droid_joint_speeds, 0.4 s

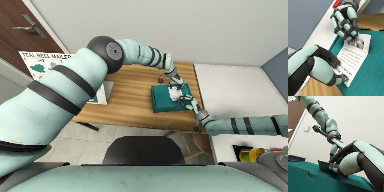R joints 43 75 -100 116 59 79 -23, 375 -203 98, 53 75 -41, 61 0 79, 0, tips 13 36 103, 19 43 104, 4 44 103. L joints 109 -1 -124 52 -11 41 89, 461 -190 91, 4 0 -100, 23 97 1, 27, tips 13 -19 104, 18 -59 105, 3 -59 105. Torso joints 251. Base. Head 0 53. Camera 122 -1 580, 50 0 -87, 0 -100 0

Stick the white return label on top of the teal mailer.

[0.01, 0.01, 0.00, 0.00, 0.01, -0.01, 0.01, 0.99, -0.002, -0.039, 0.017, 0.006, 0.028, 0.012, -0.001, 0.016, 0.005, 0.00, 0.00, 0.00, -0.01, 0.00, 0.01, 0.00, 0.69, 0.000, -0.004, -0.001, -0.002, -0.001, 0.002, 0.000, 0.000, 0.000, 0.000, 0.000, 0.000, 0.000, 0.00, 0.00]
